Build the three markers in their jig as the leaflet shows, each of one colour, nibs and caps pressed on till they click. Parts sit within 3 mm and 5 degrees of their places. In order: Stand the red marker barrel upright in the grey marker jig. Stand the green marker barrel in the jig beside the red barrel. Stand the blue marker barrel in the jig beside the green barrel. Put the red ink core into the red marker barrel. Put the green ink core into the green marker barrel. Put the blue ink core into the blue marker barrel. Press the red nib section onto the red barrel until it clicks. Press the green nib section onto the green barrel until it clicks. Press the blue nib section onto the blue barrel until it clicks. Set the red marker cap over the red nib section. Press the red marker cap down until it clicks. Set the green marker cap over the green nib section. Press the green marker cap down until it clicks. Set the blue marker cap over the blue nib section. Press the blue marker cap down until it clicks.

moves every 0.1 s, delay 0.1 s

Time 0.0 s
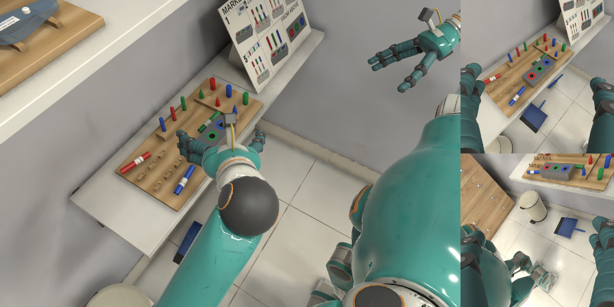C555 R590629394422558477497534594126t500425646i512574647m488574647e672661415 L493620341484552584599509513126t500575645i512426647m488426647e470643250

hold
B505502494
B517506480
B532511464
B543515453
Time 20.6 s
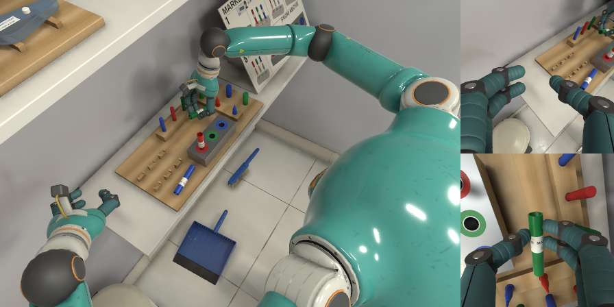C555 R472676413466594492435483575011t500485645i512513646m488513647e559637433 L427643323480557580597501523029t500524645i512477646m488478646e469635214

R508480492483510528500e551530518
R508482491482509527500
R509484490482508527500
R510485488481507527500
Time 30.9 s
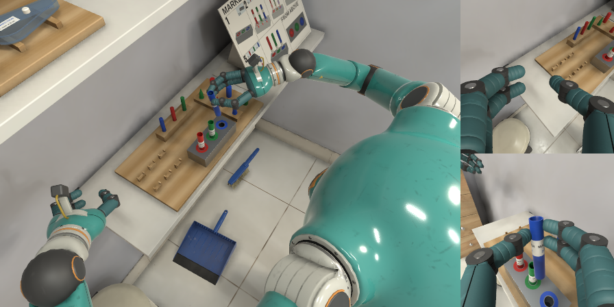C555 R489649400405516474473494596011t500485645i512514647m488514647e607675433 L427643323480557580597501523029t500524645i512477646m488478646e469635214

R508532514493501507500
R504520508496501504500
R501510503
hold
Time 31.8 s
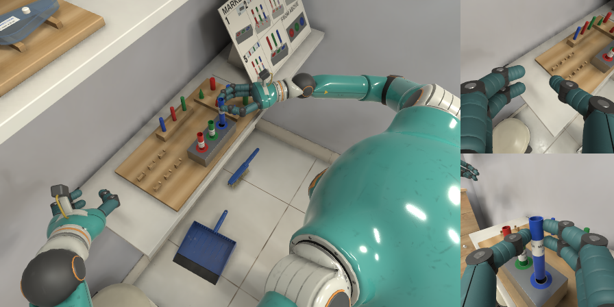C555 R493663407403501475475502597011t500485645i512514647m488514647e622678429 L427643323480557579597501523029t500524645i512477646m488478646e469635214

R499505500
R500505500
R500505500
R500507500
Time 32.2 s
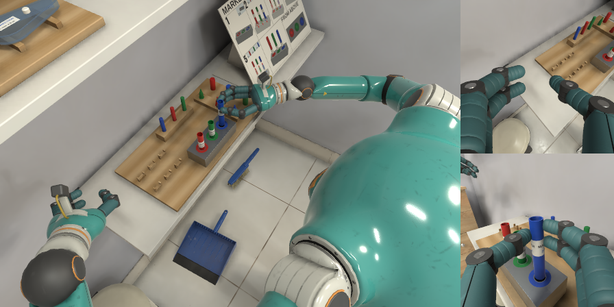C555 R493665407403501475475500597011t500485645i512514647m488514647e622677429 L427643323480557579597501523029t500524645i512477646m488478646e469635214

R500509500
R500511500
R500513499
R500513500
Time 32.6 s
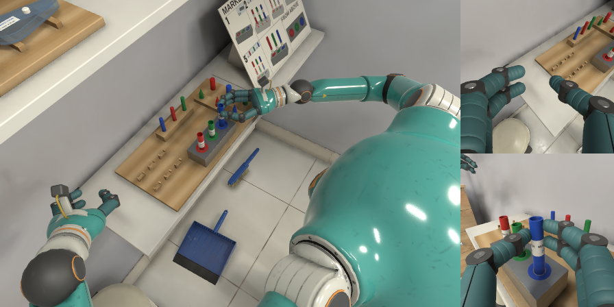C555 R492669406403501475475500597011t500485645i512514647m488514647e622677429 L427643323480557579597501523029t500524645i512477646m488478646e469635214

R500511500
R500508500e500494504
R500504500e500497503
Re500499501
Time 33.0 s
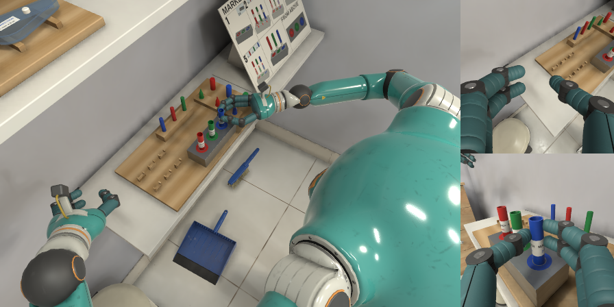C555 R492673406403501475475500597011t500485645i512514647m488514647e622674431 L427643323480557579597501523029t500524645i512477646m488478646e469635214

hold
hold
R500501500t500509496i500492497m500492497e500503498
R500501500t500503499i500497499m500497499e501506496
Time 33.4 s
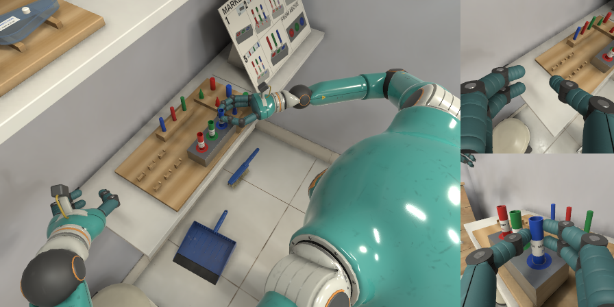C555 R492674406403501475475500597011t500485645i512514647m488514647e622674431 L427643323480557579597501523029t500524645i512477646m488478646e469635214

R500501500t500499500i500501500m500501500e501504497
Rt500498500i500502500m500502500e500502499
R500499500t500497500i500504500m500504500e500503498
R501496500t500496500i500504500m500504500e501504497
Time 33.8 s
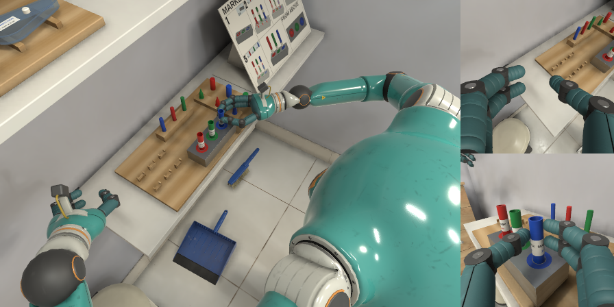C555 R492674407403501475475500597015t500483646i512515647m488516647e623675430 L427643323480557579597501523029t500524645i512477646m488478646e469635214

R502492501t500493500i500507500m500507500e502501499
R504489501t500495500
R506484502
R505480502t500501500i500499500m500499500
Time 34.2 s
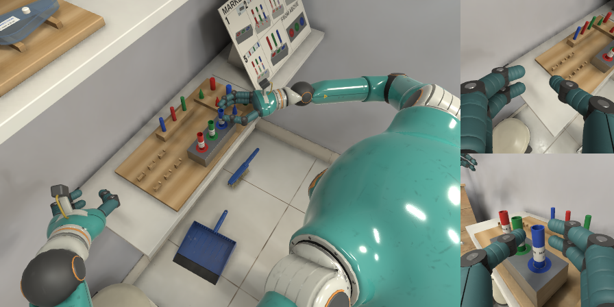C555 R494670407403501475475500597027t500477646i512521647m488522647e623676429 L427643323480557579597501523029t500524645i512477646m488478646e469635214

R494479502500502497500t500502500m500498499
R481483502500506494500
R468489503500512489500
R461494504500517485500
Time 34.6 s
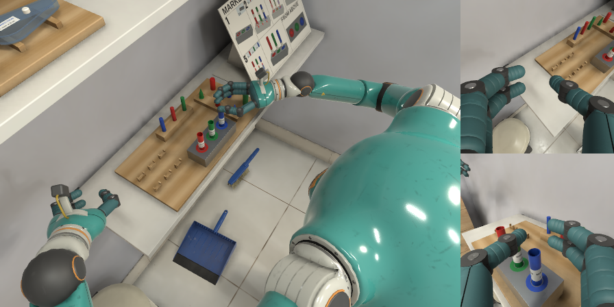C555 R489662408402507481481502598024t500479646i512520647m488520646e618682426 L427643323480557579597501523029t500524645i512477646m488478646e469635214

R460497506500521483500
R462500505500522483500
R462502504500523483500
R461504503501522483500e434475494
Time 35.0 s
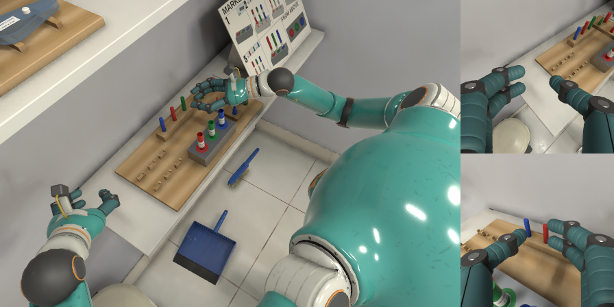C555 R472662412405531510512505599024t500479646i512520647m488520646e588690418 L427643323480558579597501523029t500524645i512477646m488478646e469635214

R462509502501519485500e449451518
R467512505501517488500e461443525
R478513507501512493500e476460515
R488511503500505497500e489481506
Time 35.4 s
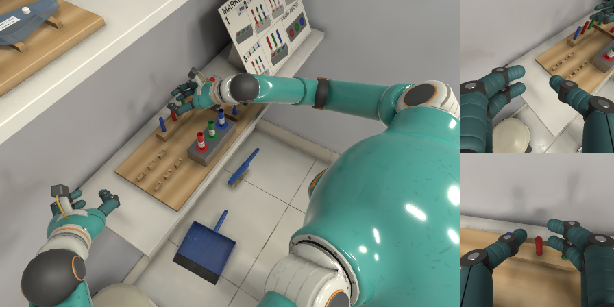C555 R457666415420548534539500592024t500479646i512520647m488520646e565673423 L427643323480558579597501523029t500524645i512477646m488478646e469635214

R496507501e497493502
R499502500500500499500
R500500500
hold
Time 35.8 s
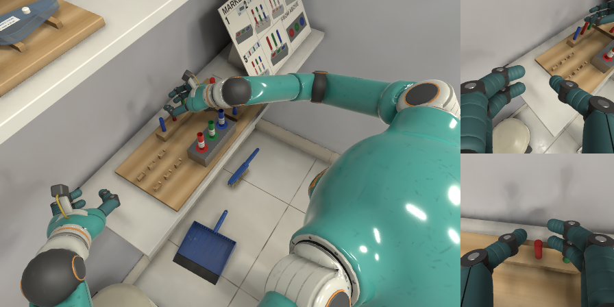C555 R455669415421550536542499591024t500479646i512520647m488520646e562668424 L427643323480557579597501523029t500524645i512477646m488478646e469635214

R500501500
R500504500
R500508500e503498504
R500515500e505494508
R500519500499500500500t500505500i500496500m500496500e506491510
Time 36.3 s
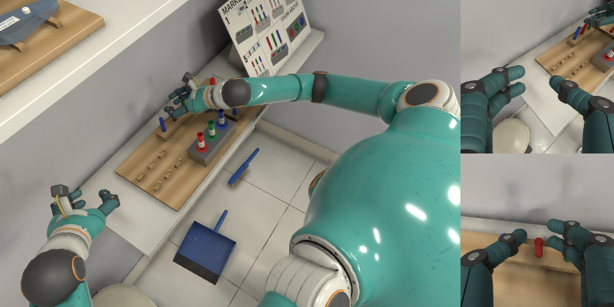C555 R455671415421550536542499591024t500479646i512520647m488520646e563668425 L427643323480557579597501523029t500524645i512477646m488478646e469635214

R500516500i500495500e504491508
R500511500t500505500i500495500m500496500e503492506
R500505500t500505500i500495500m500496500e502496503
R500502500t500505500i500495500m500496500e501499501
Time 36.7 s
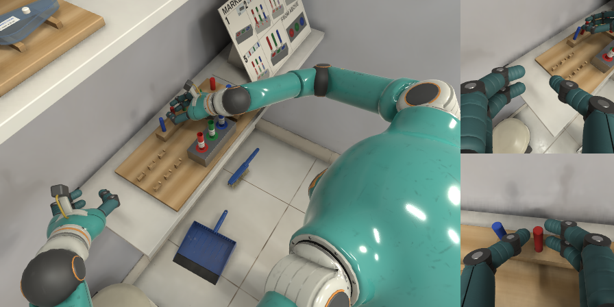C555 R455677415421550536542500591016t500483646i512516647m488517646e565664428 L427643323480557579597501523029t500524645i512477646m488478646e469635214

Rt500505500i500495500m500496500
Rt500505500i500495500m500496500
Rt500501500i500494500m500495500
Rt500502499i500498499m500499500
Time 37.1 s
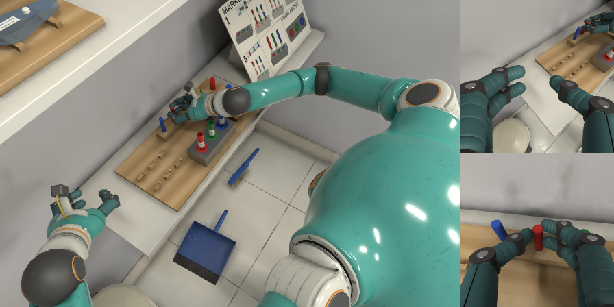C555 R455678415421550536541500591008t500488646i512512647m488513647e565664428 L427643323480557579597501523029t500524645i512477646m488478646e469635214

Rt500506498i500496498m500497499
Rt500508496m500498498
Rt500508497i500495498m500496498
hold
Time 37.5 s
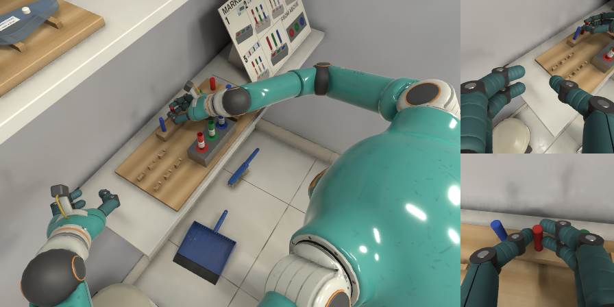C555 R455678415421550536541500591006t500488646i512511647m488513647e565664428 L427643323480557579597501523029t500524645i512477646m488478646e469635214

Rt500506498i500494498
R500499500
R500495500
R500489500
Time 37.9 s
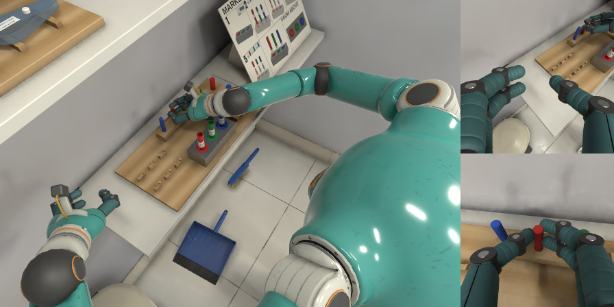C555 R455678415421550536542500591006t500489646i512511647m488513646e565664428 L427643323480557579597501523029t500524645i512477646m488478646e469635214

R500483500
R501478499
R505473494500499500500
R511470487500497500500
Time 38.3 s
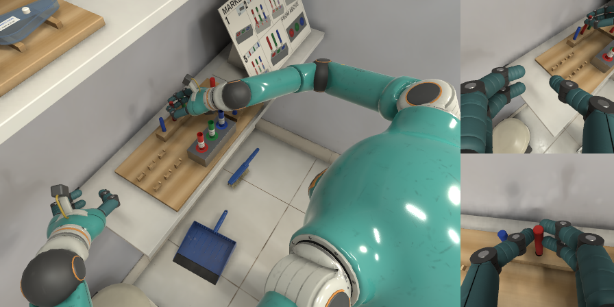C555 R455671415421550536541500591004t500490645i512510647m488513646e563660429 L427643323480557579597501523029t500524645i512477646m488478646e469635214

R517469478500495499500m500495498
R522471471500494499500m500494498
R526473467500493499500
R527476466500493499500
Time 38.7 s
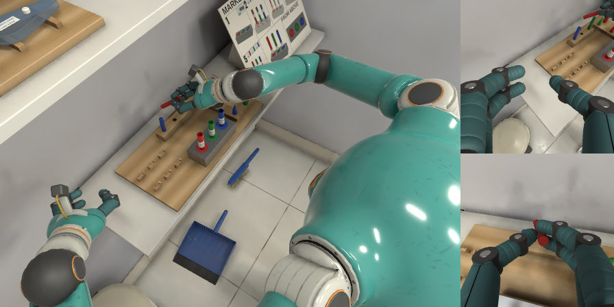C555 R462657405419551530535500594000t500492645i512507646m488512646e562654431 L427643323480557579597501523029t500524645i512477646m488478646e469635214

R526480466500494499500m500495499
R524484467499495500500m500497499
R518489475499497500500
R511495485
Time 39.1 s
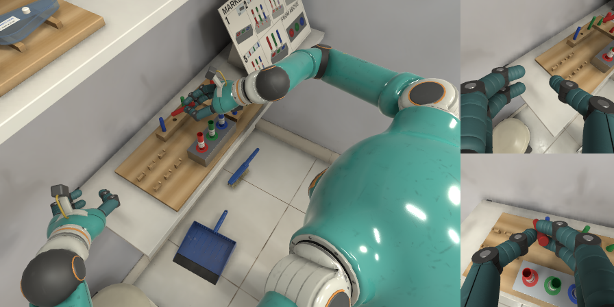C555 R473648390417551522526500596000t500492645i512507646m488511646e560650431 L427643323480557579597501523029t500524645i512477646m488478646e469635214

R505499493500499499500
hold
hold
hold
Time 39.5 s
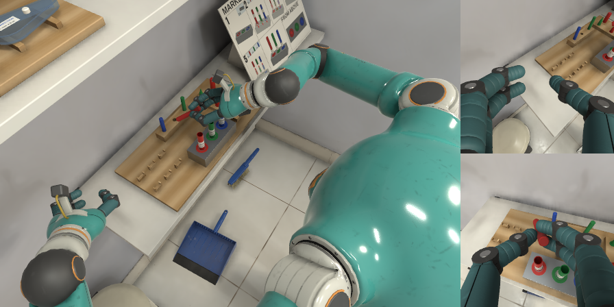C555 R476647385417552521525500597000t500492645i512507646m488512646e558649430 L427643323480557579597501523029t500524645i512477646m488478646e469635214

R499499499500501495500
R498500499500501489500e489479498
R496500499499502480500e484463497
R496500500498503472500e480449492
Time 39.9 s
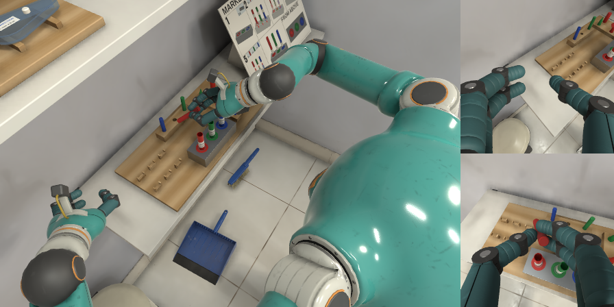C555 R475647385424561521526498597000t500492645i512507646m488512646e556645430 L427643323480557579597501523029t500524645i512477646m488478646e469635214

R496498499497503467500m500496499e479440486
R496499499496503465500t500504499e480441480
R496499499496502466500e480448474
R496499500496502469500e480459470
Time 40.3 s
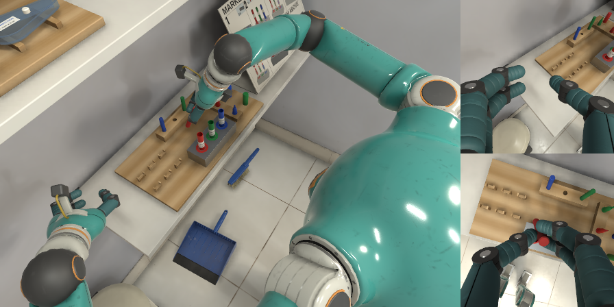C555 R474648384463591518527492596000t500492645i512507646m488512647e547621424 L427643323480557579597501523029t500524645i512477646m488478646e469635214

R497499500497502477500e485470474
R498500500498501486500e490480482
R499501500499501493500
hold
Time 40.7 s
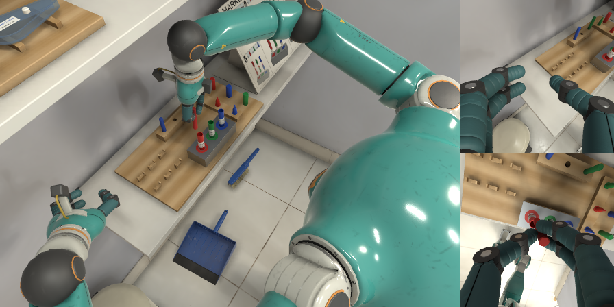C555 R473647384493599514526489596000t500492645i512507646m488512647e540607413 L427643323480557579597501523029t500524645i512477646m488478646e469635214

hold
hold
R502501499e502498502
R505504497499500500500e504496504 Le499502501
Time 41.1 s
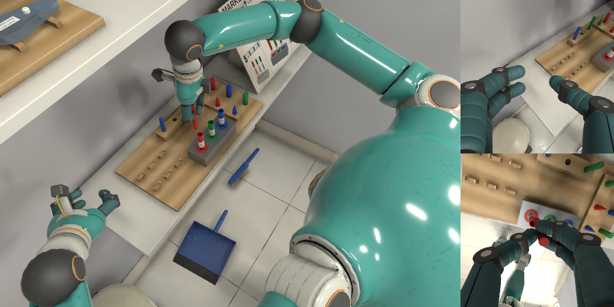C555 R473648384494599513526489596000t500493645i512507646m488512647e539607413 L427643323480557579597501523029t500524645i512477646m488478646e469635214

R505507497498500500500e505497505
R504510498e505498505
R502507499499500500500e502501503
R500505499e500503501
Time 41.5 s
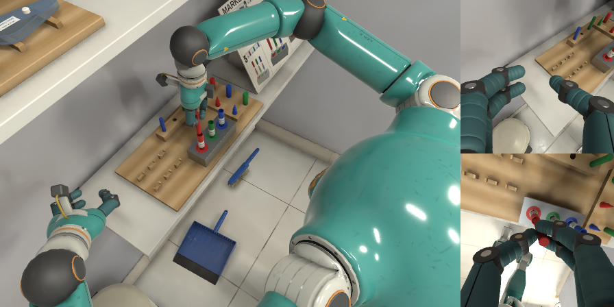C555 R475651383493599512526490596000t500493645i512507646m488512647e541605414 L427643323480557580597501523029t500524645i512477646m488478646e469636214

R500506500
R500506500
R500510500
R500513500
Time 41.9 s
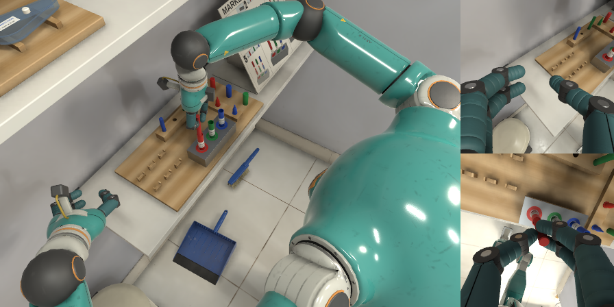C555 R475654383494599511526491596000t500493645i512507646m488512647e541607415 L427643323480557579597501523029t500524645i512477646m488478646e469636215

R500515500
R499517500
R499516499
R500512499
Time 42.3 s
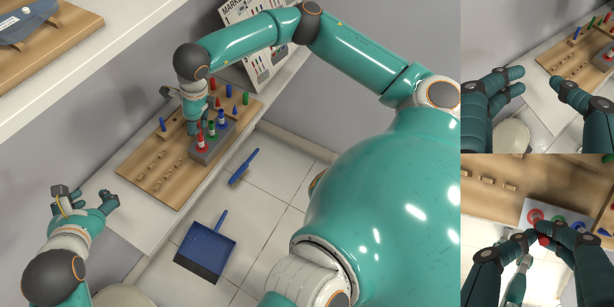C555 R475661383494599511526491596000t500493645i512507646m488512647e541610416 L427643323480557579597501523029t500524645i512477646m488478646e469636215

R500507500
hold
R500500500
hold
Rt500504498i500498499m500495498
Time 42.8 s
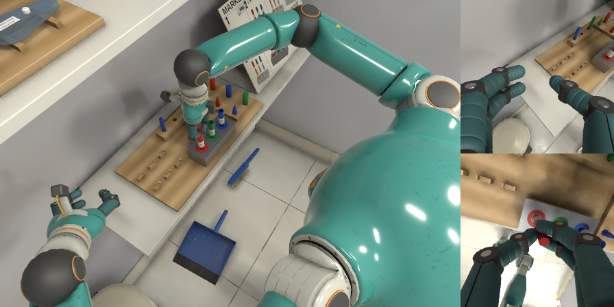C555 R475663382494599511526491596000t500493645i512507646m488512647e540612416 L427643323480557579597501523029t500524645i512477646m488478646e469636215

Rt500501499i500501500m500497499
Rt500495500i500505501m500501500
Rt500491501i500508501m500503500
Rt500491501i500509501m500504500
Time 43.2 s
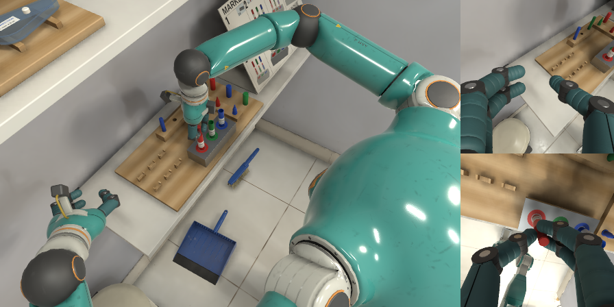C555 R475663382494599511526491596003t500490645i512508646m488512647e540612416 L427643323480557579597501523029t500524645i512477646m488478646e469636215

Ri500508501m500504500
Rt500498500i500504500m500502500
Ri500501500
Ri500499500
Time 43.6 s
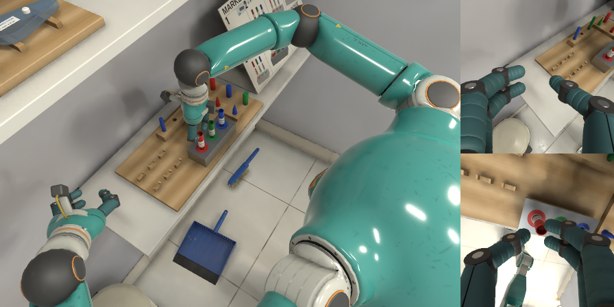C555 R475663382494599511526491596016t500483646i512517647m488516647e540612416 L427643323480557579597501523029t500524645i512477646m488478646e469636215

hold
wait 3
R500499500t500496500i500504500m500504500
R500497500
R500493500t500496500
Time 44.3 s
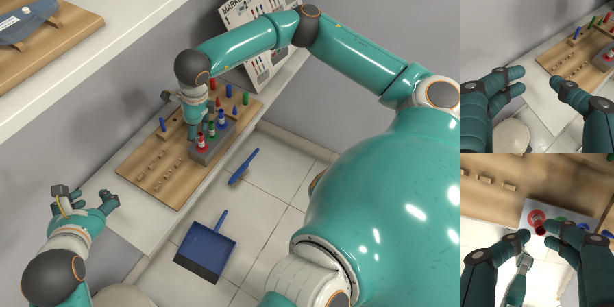C555 R475663382494599511526491596016t500483646i512516647m488516647e540612416 L427643323480557579597501523029t500524645i512477646m488478646e469636215

R499491502500499501500
R497493510499497504500
R494496520497495508500
R491501529495492515500
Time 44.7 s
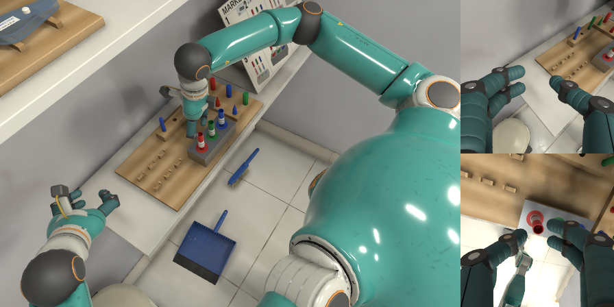C555 R474660384491599511524492597023t500479646i512519647m488520647e542611417 L427643323480557579597501523029t500524645i512477646m488478646e469636215

R490505534493488521500
R491507533493486525500
R491507530493486527500
R492508528494486528500
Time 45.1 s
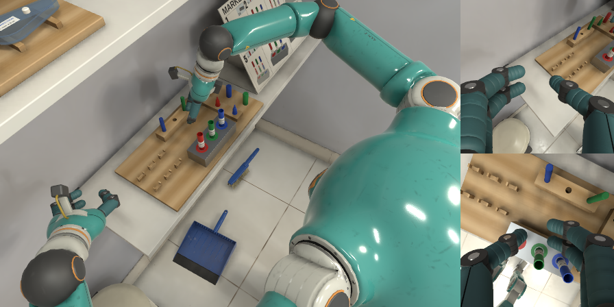C555 R470661398461592500509504600023t500479646i512520647m488520647e557618432 L427643323480557579597501523029t500524645i512477646m488478646e469636215

R492509528496487528500
R491509528497488529500
R490510529497489529500
R489512530498490526500
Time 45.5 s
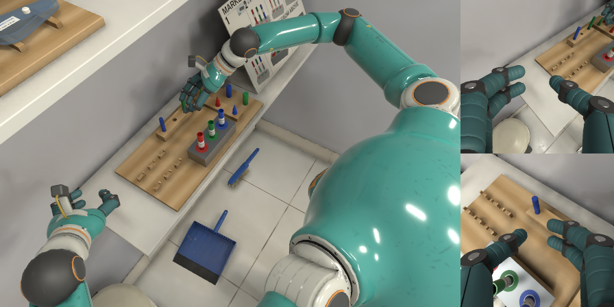C555 R466664410428568485487507599023t500479646i512520647m488520647e578633442 L427643323480557579597501523029t500524645i512477646m488478646e469636215

R489512530499492523500
R491511524499496516500
R495509515500499509500
R497505506500499504500
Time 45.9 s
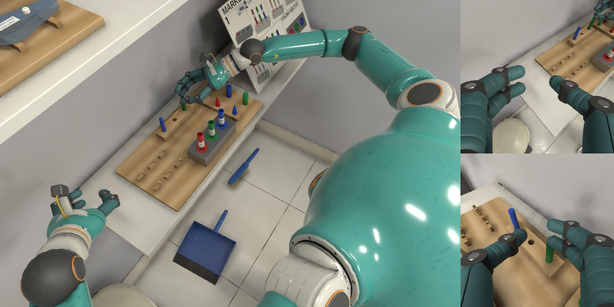C555 R462668423412541476474501597023t500479646i512520647m488520647e587646443 L427643323480557579597501523029t500524645i512477646m488478646e469636215

hold
hold
R500500500
hold
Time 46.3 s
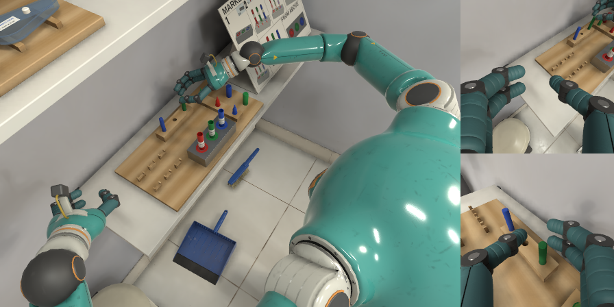C555 R462670425411538476474500596023t500479646i512520647m488520647e588649442 L427643323480557579597501523029t500524645i512477646m488478646e469636215

hold
R501502502
R502505503
R502511504
R502515503t500505500i500495500m500496500
R501514502501500499500i500494500m500495500
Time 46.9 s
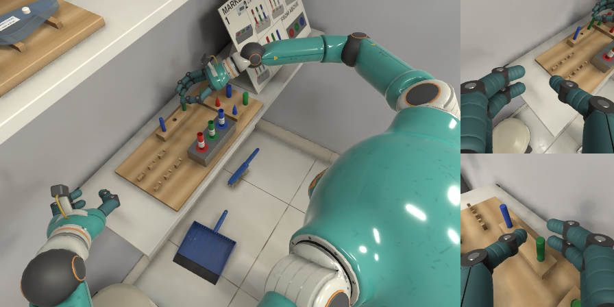C555 R462672426411538476474500596023t500479646i512520647m488520647e588650442 L427643323480557579597501523029t500524645i512477646m488478646e469636215

R500509501t500505500m500495500
R500505500500500500500t500505500i500494500m500495500
Rt500505500i500494500m500495500
Rt500505500i500494500m500495500
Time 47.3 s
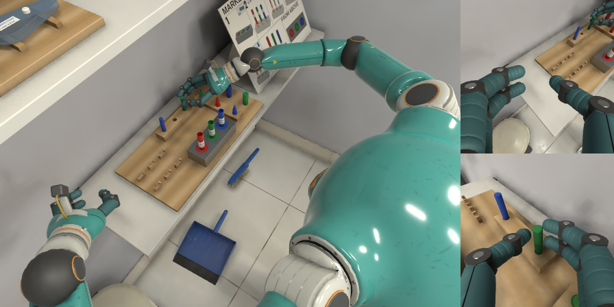C555 R463677426411539476474500596013t500484646i512514647m488515647e588652442 L427643323480557579597501523029t500524645i512477646m488478646e469636215

Rt500501500i500499500m500495500
Rt500502499i500497499m500499499
Rt500506497i500495497m500497498
Rt500508497i500494497m500496498
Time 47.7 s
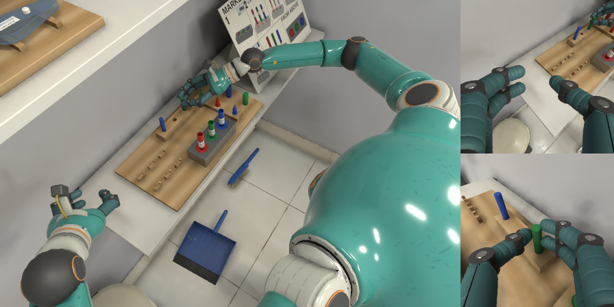C555 R463677426411539476474500596008t500486646i512511648m488512647e589653442 L427643323480557579597501523029t500524645i512477646m488478646e469636215

hold
Rt500506498
hold
hold
R500495500e500492502
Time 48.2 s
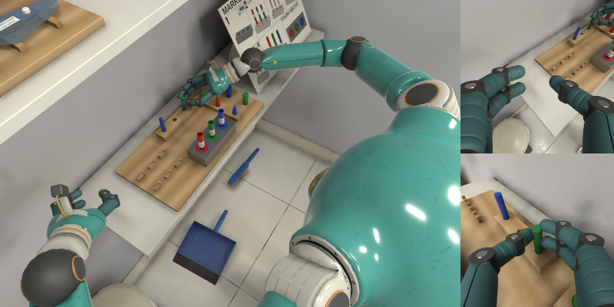C555 R463677426411539476474500596007t500487646i512511647m488512647e589653442 L427643323480557579597501523029t500524645i512477646m488478646e469636215

R500489500e500489503
R500483500e500489503
R501479499e500488503
R505474492e504484504
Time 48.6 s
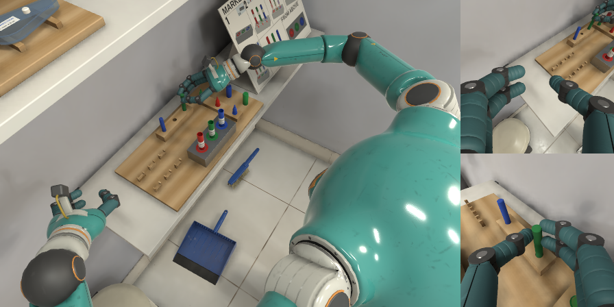C555 R463672426411539476474500596007t500487646i512511647m488512647e589649443 L427643323480557579597501523029t500524645i512477646m488478646e469636215

R511471484e508480505
R517473474500500499500e510481505
R522474467
R525477463500500499500
